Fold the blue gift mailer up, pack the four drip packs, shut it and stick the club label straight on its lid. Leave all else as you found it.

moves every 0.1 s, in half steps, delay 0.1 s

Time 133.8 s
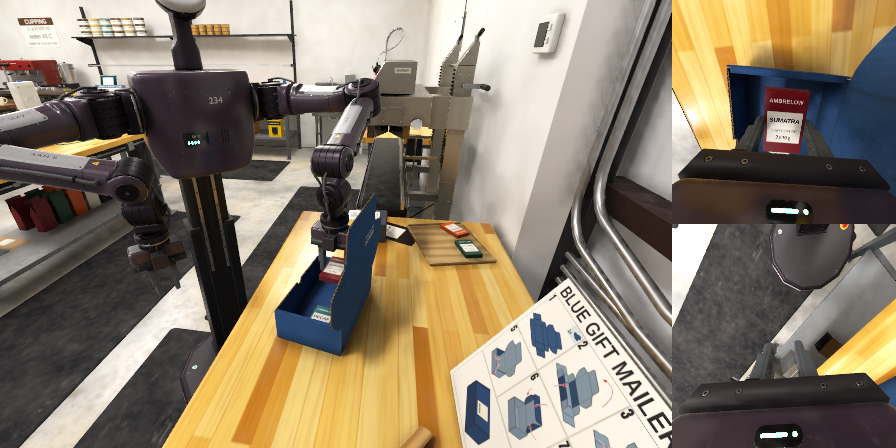C528 R396630408500600500583499555030e330540386 L499631423500600501593500464054e519532487

L498578503e491528485
L499552502498498499518
L499524502
hold
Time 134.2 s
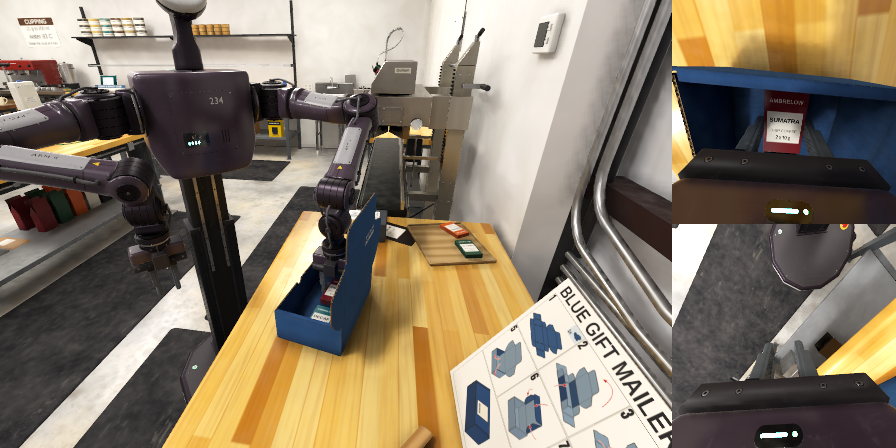C528 R396630408500600500583500555030e330540386 L499648423500600500594500465054e517541483

hold
hold
hold
hold
hold
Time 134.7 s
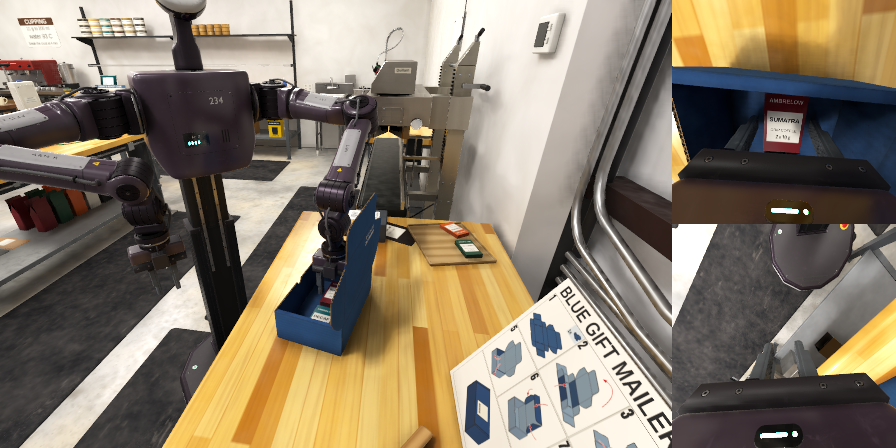C528 R396630408500600500583500555030e330540386 L499648423501600500594500465072e517541483

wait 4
L499456502
L499408502
L499390504e514434526
L503398517499500502513e511436531
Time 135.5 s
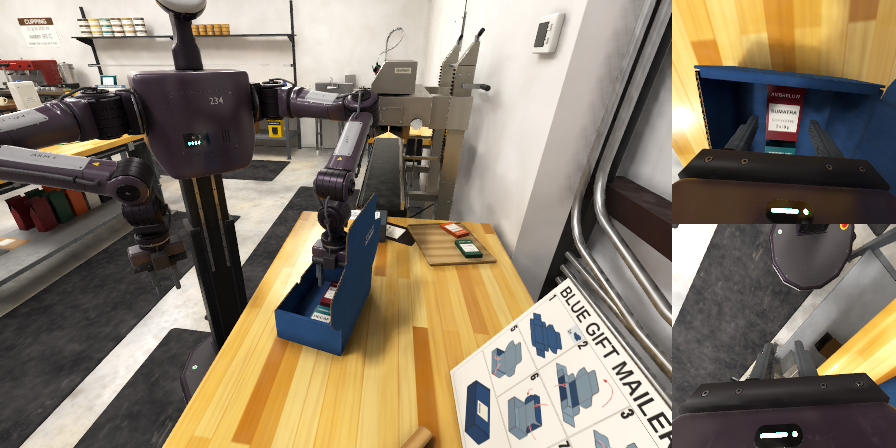C528 R396630408500600500583500555030e330540386 L499638423501600500594499465072e519537486

L518424550e522454562
L532456590499500502527e531476602
L544480612496498502500e529488627
L550494621496494502517
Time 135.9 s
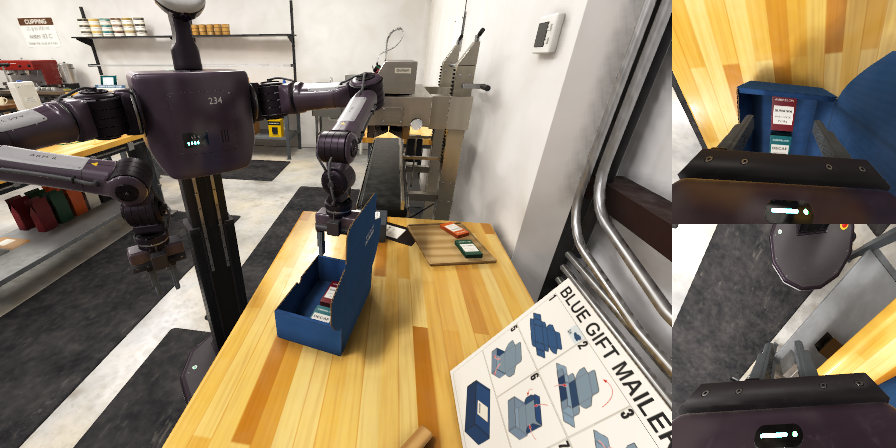C528 R396630408501600500583499555030e330540386 L503621433500600498594500465092e524528501

L559498615494480501500
L564502607493462500500
L568502585492446502500
L573502567493436500500
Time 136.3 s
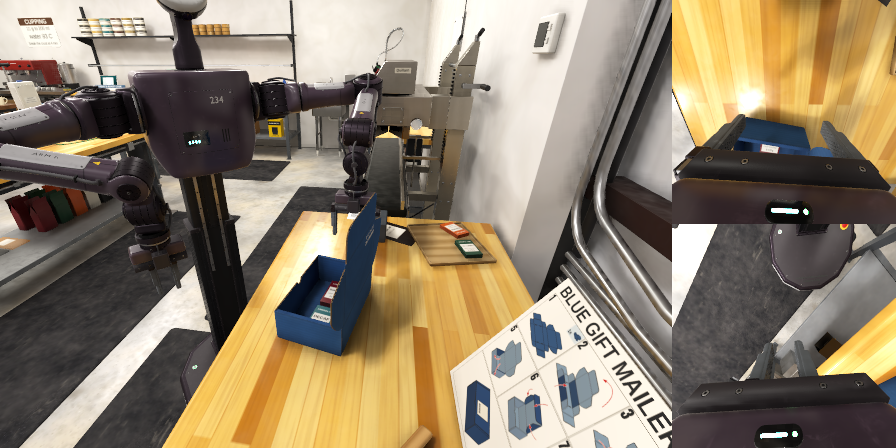C528 R397630409500600500583500555030e330540386 L516620459500600493598499480109e525531533

L582502554492430497500
L591502543492430497500
L601502535491430496500
L611502532490430493500
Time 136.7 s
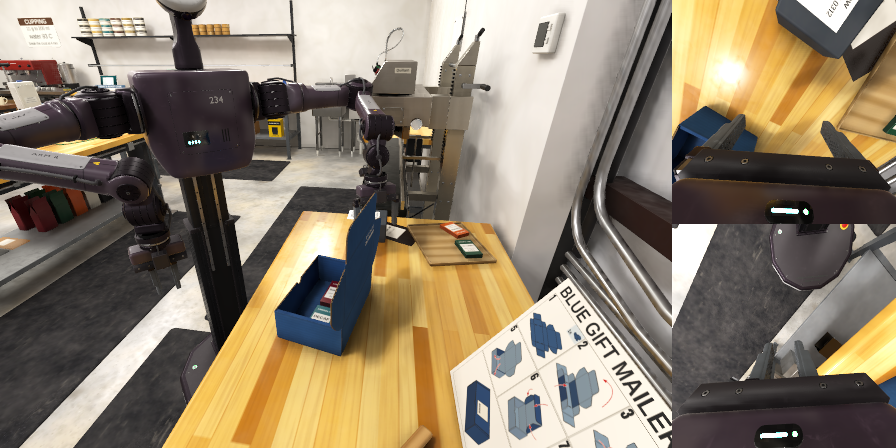C528 R397630408500600500583500555030e330540386 L534620471505599488595499532109e519535550

L620502533491430492500
L622502532490430489500
L618506539492430487500
L610510548493432488500
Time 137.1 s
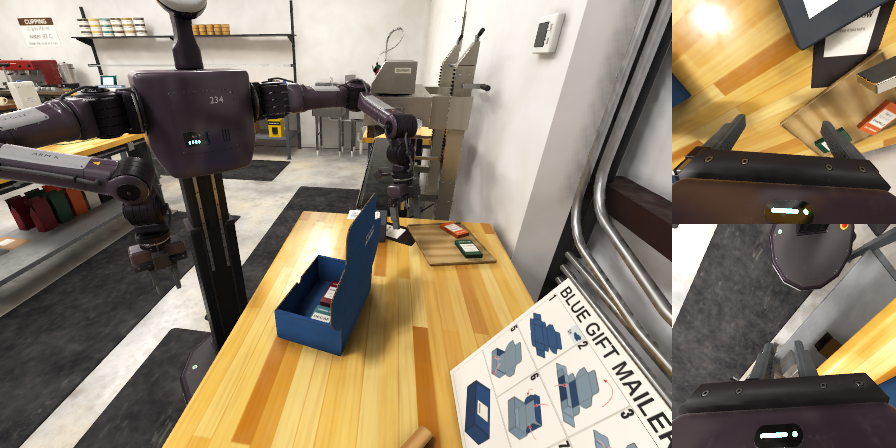C528 R397630408500600500583500555030e331540386 L560620479518598487565499576109e518536553

L601514557496432488500
L594518564497430486500
Re501494498 L587520571498430484500e512492474
L582522575501430484500
